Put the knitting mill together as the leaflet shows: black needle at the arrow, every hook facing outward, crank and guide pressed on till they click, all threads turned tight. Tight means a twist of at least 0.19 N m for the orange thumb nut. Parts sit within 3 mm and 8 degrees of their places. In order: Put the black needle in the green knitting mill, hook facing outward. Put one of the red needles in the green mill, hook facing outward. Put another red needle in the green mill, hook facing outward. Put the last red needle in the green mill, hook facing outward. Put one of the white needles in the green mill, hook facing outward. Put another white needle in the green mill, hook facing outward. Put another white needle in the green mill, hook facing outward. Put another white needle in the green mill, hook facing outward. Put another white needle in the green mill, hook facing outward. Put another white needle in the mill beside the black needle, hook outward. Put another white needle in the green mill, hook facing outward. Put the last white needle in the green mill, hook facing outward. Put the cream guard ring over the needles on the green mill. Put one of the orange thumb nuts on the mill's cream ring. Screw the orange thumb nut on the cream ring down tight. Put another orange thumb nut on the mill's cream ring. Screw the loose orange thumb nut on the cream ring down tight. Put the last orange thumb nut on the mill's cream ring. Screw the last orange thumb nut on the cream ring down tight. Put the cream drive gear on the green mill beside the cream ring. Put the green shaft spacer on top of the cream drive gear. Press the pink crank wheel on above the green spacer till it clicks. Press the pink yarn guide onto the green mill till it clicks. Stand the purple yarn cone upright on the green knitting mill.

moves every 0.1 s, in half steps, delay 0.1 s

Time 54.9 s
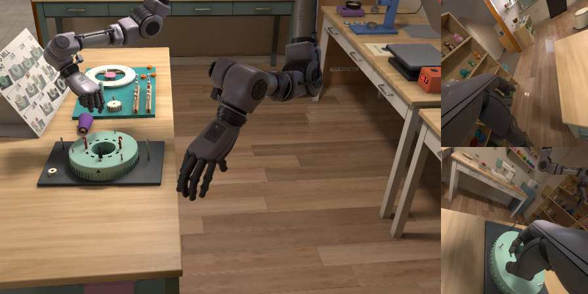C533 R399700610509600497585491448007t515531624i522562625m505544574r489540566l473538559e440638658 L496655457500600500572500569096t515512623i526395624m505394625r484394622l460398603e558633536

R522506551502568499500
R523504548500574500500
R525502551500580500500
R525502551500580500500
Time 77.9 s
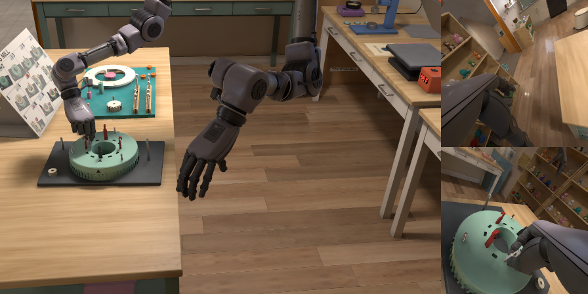C533 R397715589502600496559495419000t515540624i521554625m505545563r488543556l472541551e443637646 L496656457500600500572500569096t515512623i526395624m505394625r484394622l460398603e557633536

hold
Rt502508497i499491497
Rt501503499i500497499
Rt500499500i500501500
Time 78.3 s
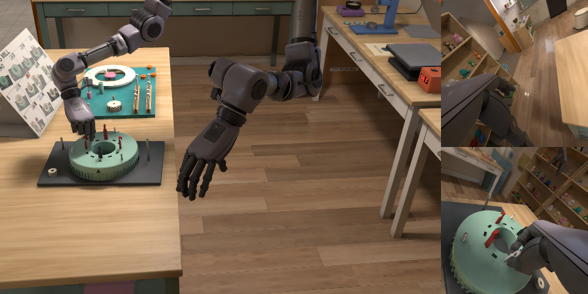C533 R397715589502600496559495419000t515539624i521555626m505545563r488543556l472541551e443637646 L496656457500600500572500569096t515512623i526395624m505394625r484394622l460398603e557633536

hold
Rt500499500i500501500
hold
Rt500497500i500503500
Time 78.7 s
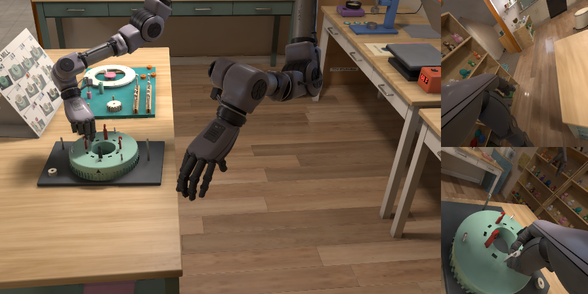C533 R397715589502600496559495419000t515538624i521556626m505545563r488543556l472541551e443637646 L496656457500600500572500569096t515512623i526395624m505394625r484394622l460398603e557633536

Rt501493500i501506500m500499503r500499503l500499502
Rm500499507r500498506l501498505
Rt500496500i500503500m500498507r500497506l501497506
Rm500500506r500499506l500498505
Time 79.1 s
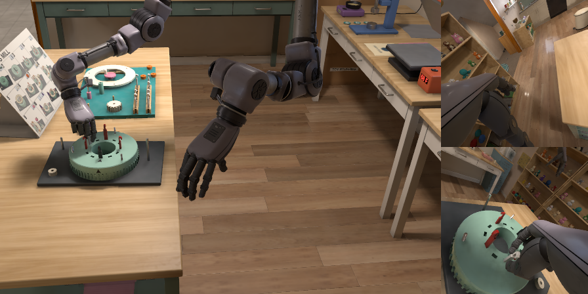C533 R397715589502600496559495419006t515531624i522562626m505544568r489541560l473539554e443637646 L496655457500600500572500569096t515512623i526395624m505394625r484394622l460398603e557633536

Rm500500505r500500504l500499504
R500496500r500500503
R500480500
R501460504r500500501
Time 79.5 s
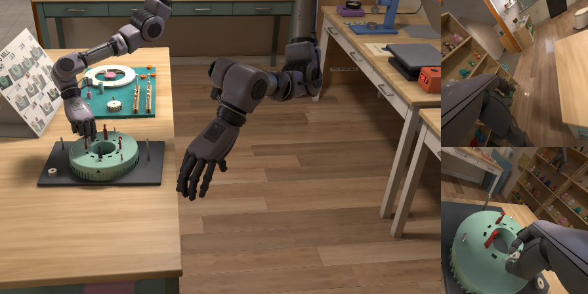C533 R397714589502600496559495419007t515531624i522562626m505543574r489540565l473537559e443637646 L496655457500600500572500569096t515512623i526395624m505394625r484394622l460398603e557633536

R503438520500498500500
R506430542500494500500
R514454579502488499500
R520484612500484497500
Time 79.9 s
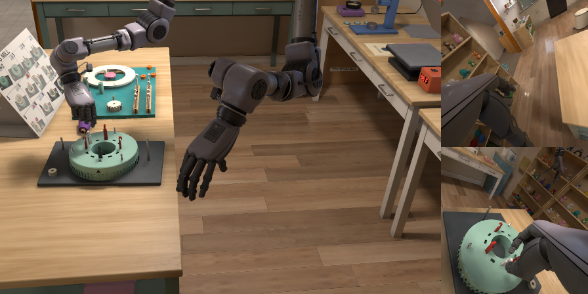C533 R398701594501600495561496421007t515531624i522562626m505543574r489540566l473537559e446641654 L496655457500600500572500569096t515512623i526395624m505394625r484394622l460398603e557633536

R523502629500482497500
R522506628500482497500
R523506629500480497500
R524506631500480497500
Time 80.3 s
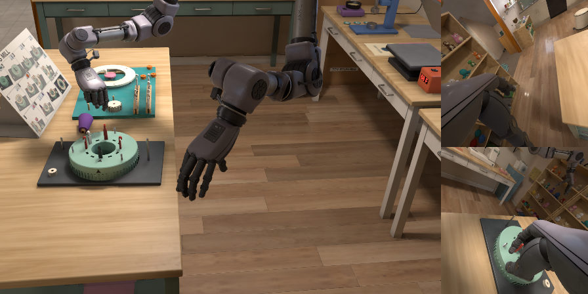C533 R403701620503600496571496429007t515531624i522562626m505543574r489540566l473537559e448643676 L496655457500600500572500569096t515512623i526395624m505394625r484394622l460398603e558633536

R523506629502482499500
R523506629502482499500
R522506625500482497500
R523506629500482497500
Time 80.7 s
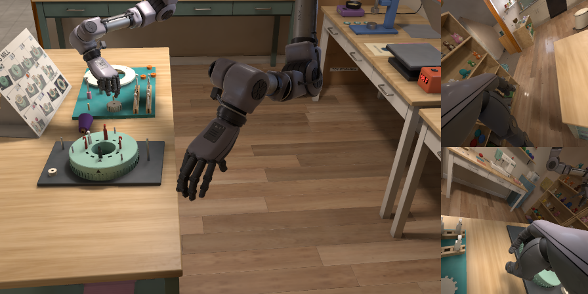C533 R408702647503600497580496440007t515531624i522562626m505543574r489540566l473537559e449637701 L496655457500600500572500569096t515512623i526395624m505394625r484394622l460398603e558633536

R522506628502482499500
R524504627502482499500
R524504627502482499500
R524506627502482499500
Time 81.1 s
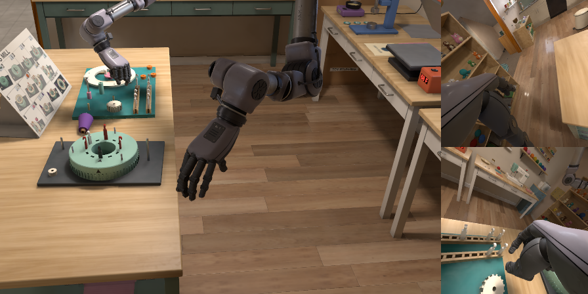C533 R412703674504600498587496451007t515531624i522562626m505543574r489540566l473537559e447623722 L496656457500600500572500569096t515512623i526395624m505394625r484394622l460398603e558633536

R523506629502482499500
R522504625502482499500
R520504612502482499500
R517506594502486499500
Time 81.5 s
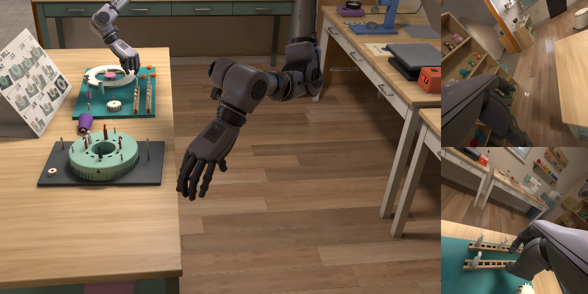C533 R417704700505600500593496462007t515531624i522562626m505543574r489540566l473537559e445607734 L496656457500600500572500569096t515512623i526395624m505394625r484394622l460398603e558633536

R511514559502492499500
R506520528
R503516508500498500500
hold
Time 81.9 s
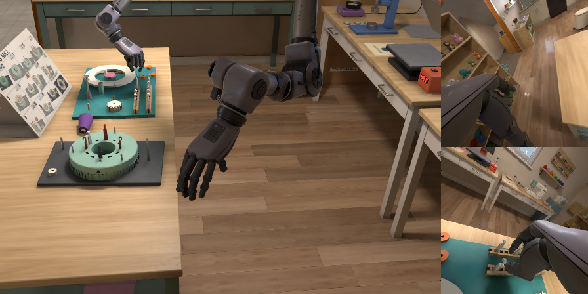C533 R419707711505600500594495467007t515531624i522562626m505543574r489540566l473537559e445604736 L496655457500600500572500569096t515512623i526395624m505394625r484394622l460398603e557633536

hold
hold
hold
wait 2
R499516498
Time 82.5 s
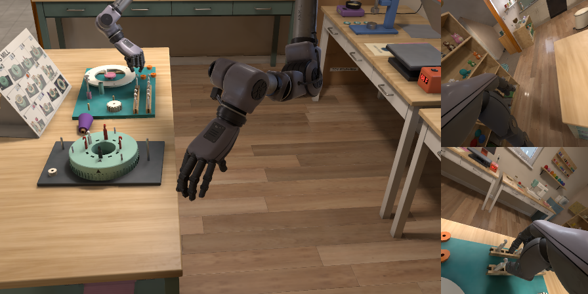C533 R419707711505600501595496468007t515531624i522562626m505543574r489540566l473537559e446605736 L496656457500600500572500569096t515512623i526395624m505394625r484394622l460398603e557633536

R497532500
R500544497
R500544500
R500538500
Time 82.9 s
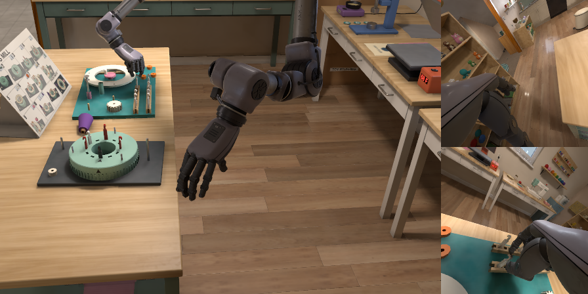C533 R419714711505600500594495468007t515531624i522562626m505543574r489540566l473537559e449613732 L496656457500600500572500569096t515512623i526395624m505394625r484394622l460398603e557633536

R500528500
R500514500
hold
hold
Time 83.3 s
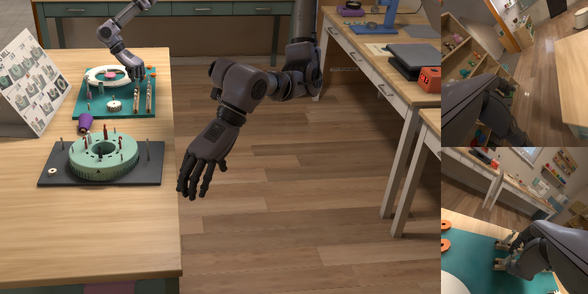C533 R419719711505600500594495468007t515531624i522562626m505543574r489540566l473537559e451620728 L496656457500600500572500569096t515512623i526395624m505394625r484394622l460398603e557633536

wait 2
Rt500504500i500496500
Rt500505500i499495500
Rt500505500i499494500
Rt500505500i499494500
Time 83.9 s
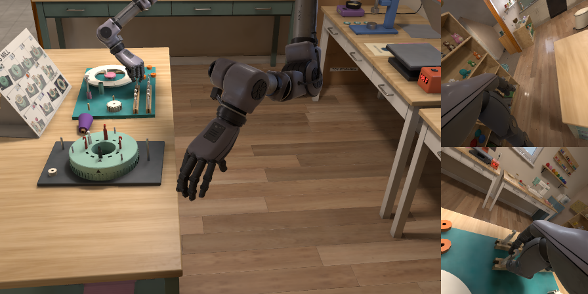C533 R419719711505600501595496468001t515534624i521558626m505543574r489540566l473537559e451619728 L496656457500600500572500569096t515512623i526395624m505394625r484394622l460398603e557633536

Rt500505500i499494500
Rt500505500i499494499
Rt501503499
Rt501507497i499492496m500500498r500500498l500501499
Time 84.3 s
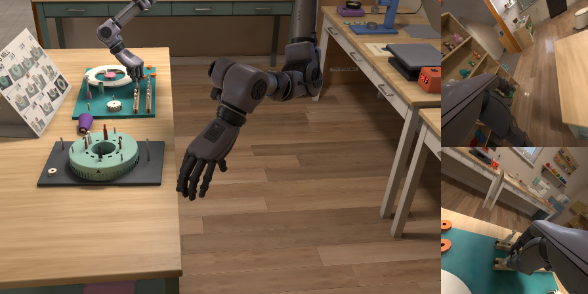C533 R419719711505600501595496468000t514537625i521554626m505543574r489540566l473537559e451619728 L496655457500600500572500569096t515512623i526395624m505394625r484394622l460398603e557633536

Rt502512495i499489495m500500497r500500497l500500497
Ri499489495m500500497r500500497
Rt503512496i499489495m500500497r500500497l500500498
Ri499488495m500500497r500500497l500500498
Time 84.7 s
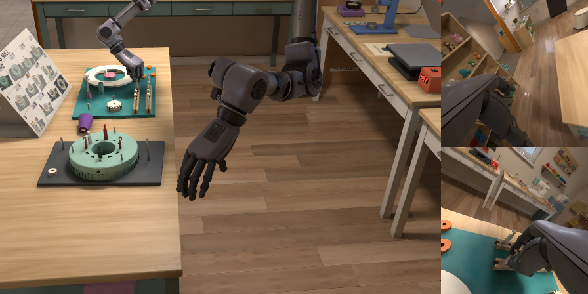C533 R419719711505600501595496468000t514538624i521553626m505543571r489540563l473537557e451619728 L496656457500600500572500569096t515512623i526395624m505394625r484394622l460398603e557633536

Rm500500497r500500497l500500498
Rm500500497r500500497l500500498
hold
R500492500m500500497r500501497l500501498
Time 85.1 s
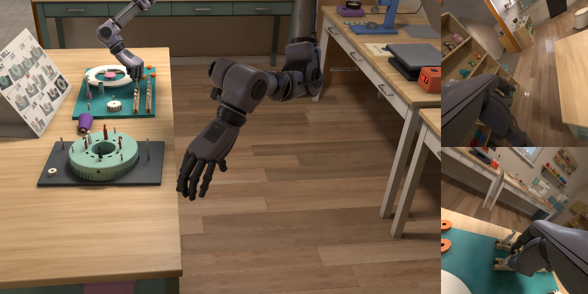C533 R419719711505600501594496468000t514538624i521553626m505543567r489540559l473538554e451619728 L496655457500600500572500569096t515512623i526395624m505394625r484394622l460398603e557633536

R500474500
R496460491
R493452473m500501498r500501499l500501498
R485458442496498501500
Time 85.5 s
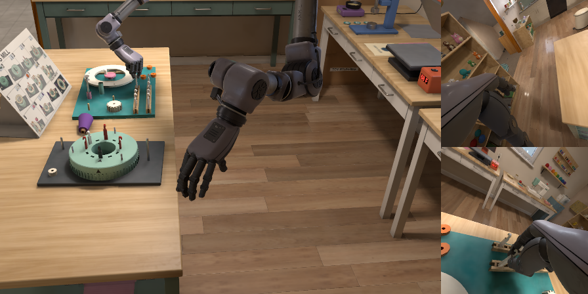C533 R419713710505600501595496468000t514538624i521553625m505543565r488541557l473538553e450615731 L496656457500600500572500569096t515512623i526395624m505394625r484394622l460398603e557633536

R474474410492494503500
R465482382491494504500
R462482374493496508500
R459478376494498509500
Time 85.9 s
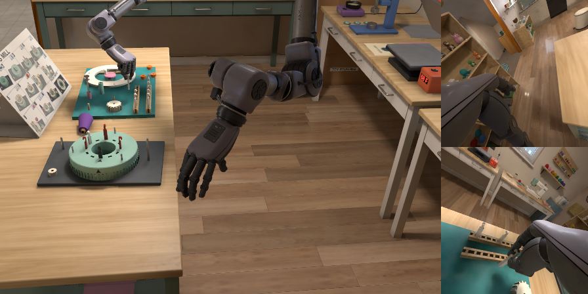C533 R413707690502600496596497471000t514538624i521553625m505544563r488542556l472539551e447616729 L496655457500600500572500569096t515512623i526395624m505394625r484394622l460398603e557633536

R460474378494500509500
R461472380495502511500
R464470383497504512500
R466466379497508512500
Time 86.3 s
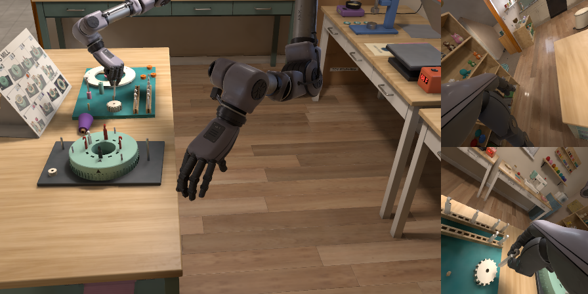C533 R404702665495600493596503471000t514538624i521553625m505544563r488542556l472539551e446628715 L496656457500600500572500569096t515512623i526395624m505394625r484394622l460398603e557633536

R467464378497512510500
R473464379497514510500
R478466375496518508500
R488470375496522505500
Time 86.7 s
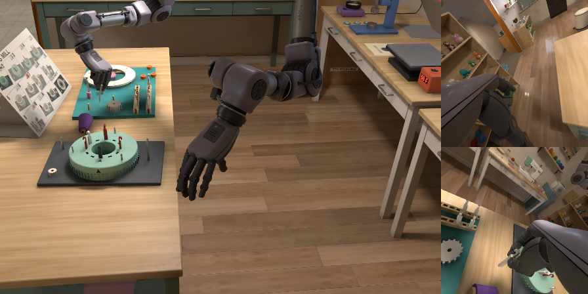C533 R398694639487599492592509462000t514538624i521553625m505544563r488542556l472539551e445637697 L496655457500600500572500569096t515512623i526395624m505394625r484394622l460398603e557633536

R494474373497524502500
R506482374496528498500
R519492374496530495500
R534506378497530490500
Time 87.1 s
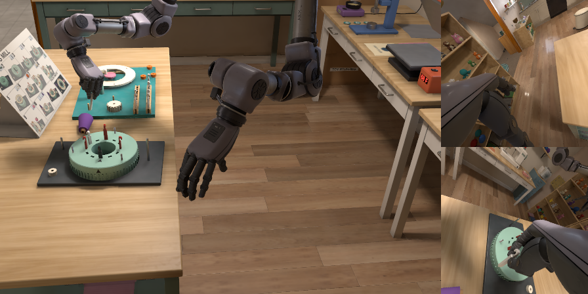C533 R397690613486599492583508445000t514538624i521553625m505544563r488542556l472539551e447643674 L496655457500600500572500569096t515512623i526395624m505394625r484394622l460398603e557633536

R547518381498530487500
R559528392501528484500t504511496r500501500l500501500
R571538403501526482500
R576542414501524482500
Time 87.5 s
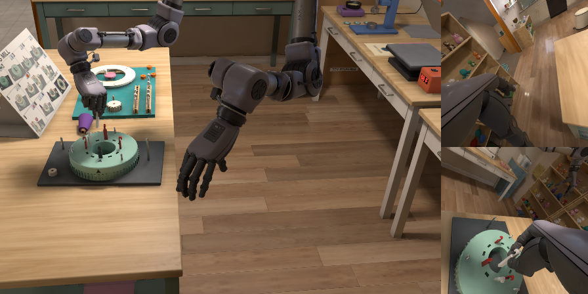C533 R408694589495600495570500429000t514538624i521553626m505544563r488542556l472540551e455645654 L496656457500600500572500569096t515512623i526395624m505394625r484394622l460398603e557633536

R569540435503520483500
R551538455502512489500
R529536476501506494500
R510526493
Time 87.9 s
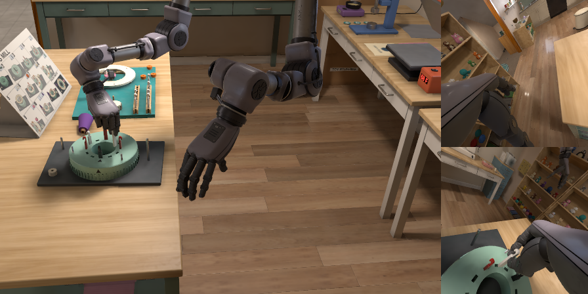C533 R421702576505600496561494421000t514538624i521553626m505544563r488543556l472540551e464645643 L496655457500600500572500569096t515512623i526395624m505394625r484394622l460398603e557633536

R502512499
hold
R500500500
hold
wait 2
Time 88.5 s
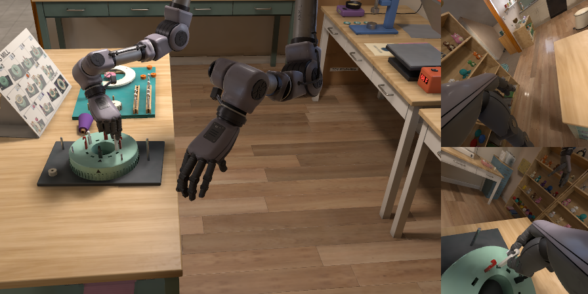C533 R422705576505600496561494421000t514538624i521553626m505544563r488543556l472540551e464645642 L496656457500600500572500569096t515512623i526395624m505394625r484394622l460398603e557633536

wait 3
R500502500499502498500
R498506501496502498500
R500508503496502501500
R501510502
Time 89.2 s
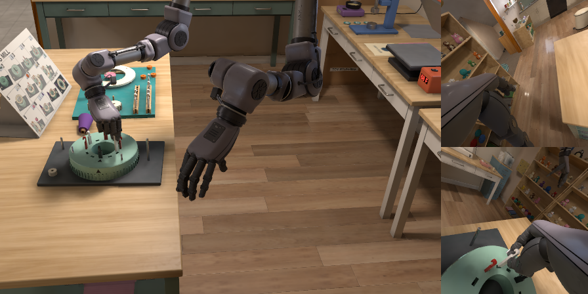C533 R422706576506600494560492420000t514538624i521553626m505544563r488543556l472540551e464645643 L496656457500600500572500569096t515512623i526395624m505394625r484394622l460398603e557633536

R502512499
R499512498
R500510500
R500510500
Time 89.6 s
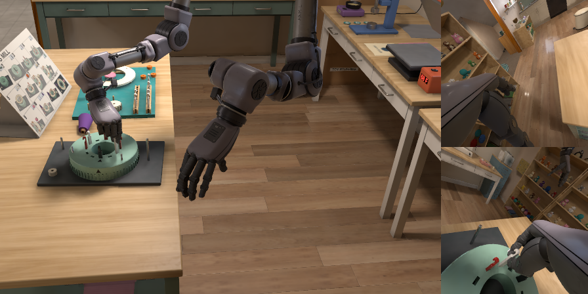C533 R422708576505600494560492420000t514538624i521553626m505544563r488543556l472540551e464645643 L496655457500600500572500569096t515512623i526395624m505394625r484394622l460398603e557633536

R500512500
R500512500
R498510501
R500510500
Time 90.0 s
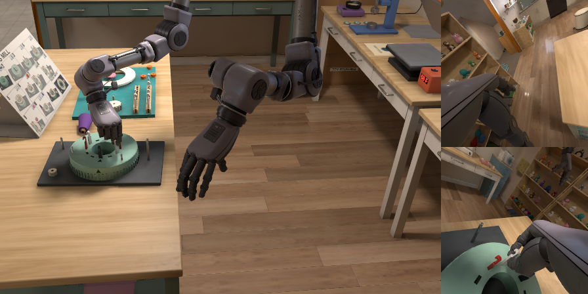C533 R422710576505600494560492420000t514538624i521553626m505544563r488543556l472540551e463645643 L496655457500600500572500569096t515512623i526395624m505394625r484394622l460398603e557633536

R500510500
R500512500
R500512500
R500512500
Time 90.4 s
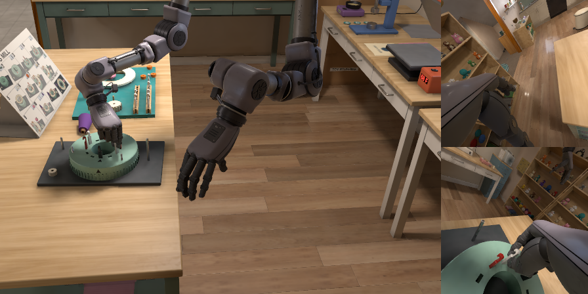C533 R422713576505600494560492420000t514538624i521553626m505544563r488543556l472540551e463644643 L496656457500600500572500569096t515512623i526395624m505394625r484394622l460398603e557633536

R500510500
R500510500
R500508500
hold
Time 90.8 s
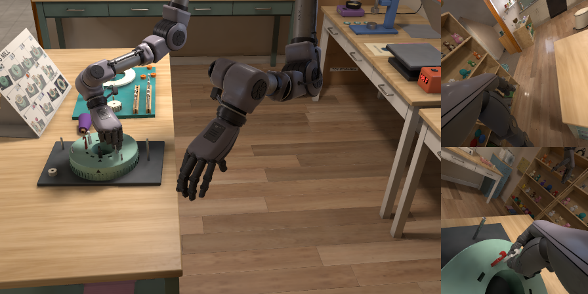C533 R422715576505600494560492420000t514538624i521553626m505544563r488543556l472540551e462644642 L496656457500600500572500569096t515512623i526395624m505394625r484394622l460398603e557633536

hold
hold
Rt502506499i499494498
Rt500499500i500499500
Ri500501500
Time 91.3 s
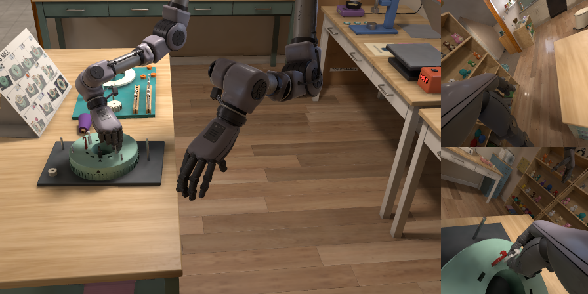C533 R422715576505600494560492420000t514538624i521553626m505544563r488543556l472540551e462644642 L496656457500600500572500569096t515512623i526395624m505394625r484394622l460398603e557633536

hold
Rt500500499i500501500
Rt500499500i500501500
Rt500495500i500505499m500500501
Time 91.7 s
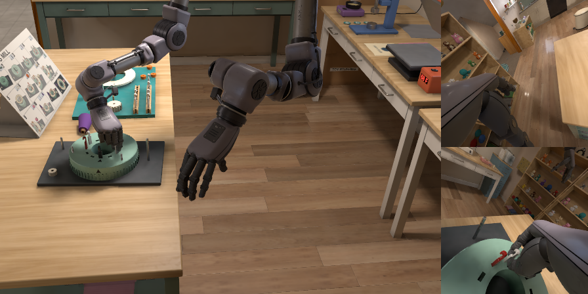C533 R422715576505600494560492420000t514536624i521555626m505544563r488543556l472540551e462644642 L496656457500600500572500569096t515512623i526395624m505394625r484394622l460398603e557633536

Rt501493500i501507499m500499505r500498505l500499504
Rt501495500m500498507r500499505
Rt500498501m500499507r500499505l500499504
R500494500t500500501i500501501m500500506r500499505l500499504
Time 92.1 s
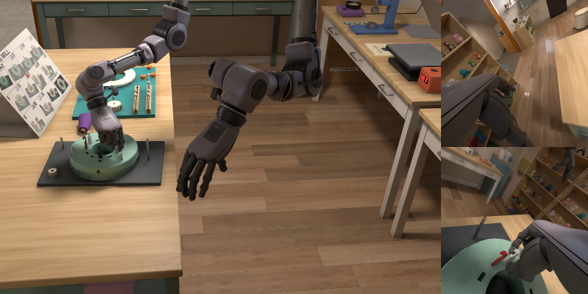C533 R422715576505600494560492420007t515530624i522562625m505543569r488541560l473539555e462644642 L496656457500600500572500569096t515512623i526395624m505394625r484394622l460398603e557633536

R500480500m500501504r500499505l500499504
R500462500l500499503
R500446500
R500442500
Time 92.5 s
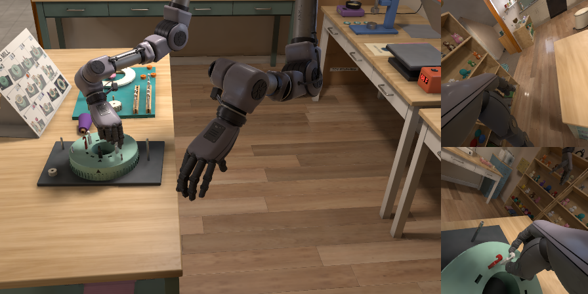C533 R422710576505600494560492420008t515530625i522562626m505544574r489540566l473538559e463645643 L496656457500600500572500569096t515512623i526395624m505394625r484394622l460398603e557633536

R500450500
R500466500
hold
hold
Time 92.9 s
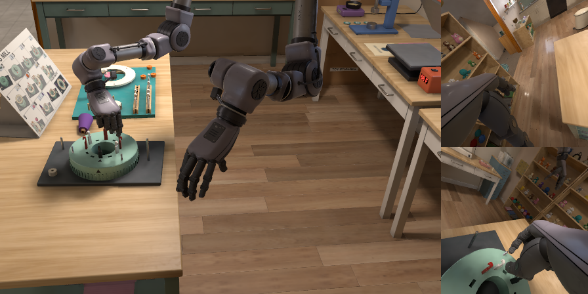C533 R422700576505600494560492420008t515530625i522562626m505544574r489540566l473538559e465645644 L496656457500600500572500569096t515512623i526395624m505394625r484394622l460398603e557633536

hold
R500500500
B499501501
B494508506
B485519515
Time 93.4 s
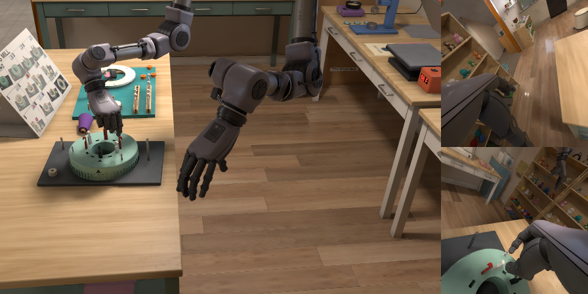C533 R422700575505600494560492420008t515530625i522562626m505544574r489540566l473538559e465645644 L496655457500600500572500569096t515512623i526395624m505394625r484394622l460398603e558633536

B475531525
B468540532
B466542533
B468539530
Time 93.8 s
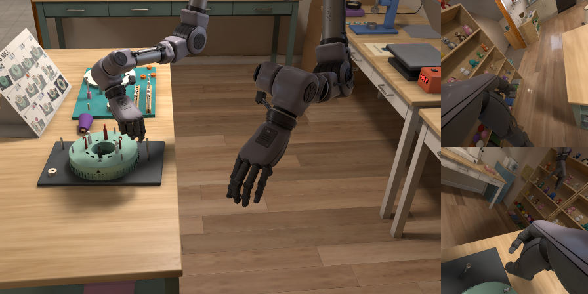C533 R444700565506600494566492425008t515530625i522562626m505544574r489540566l473538559e479645638 L527656453500600500567500574096t515512623i526395624m505394625r484394622l460398603e578633536

B475530524
B485518515
hold
hold
